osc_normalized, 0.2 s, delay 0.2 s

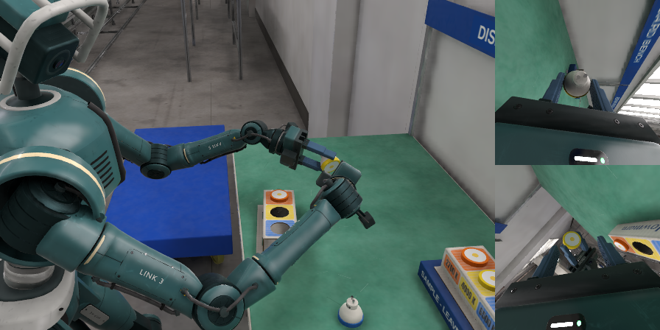R 632 -14 159, 37 85 -37, -59 -10 -80, 72. L 658 79 157, 76 -61 -24, -3 -40 91, 48. Base. Camera 207 -822 704, 22 84 -49, 96 -27 -2

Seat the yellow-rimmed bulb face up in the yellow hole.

[0.017, -0.018, 0.010, 0.049, 0.053, -0.036, -0.31, -0.010, -0.057, 0.014, -0.063, -0.014, 0.007, 0.27, 0.000, 0.000, 0.000]
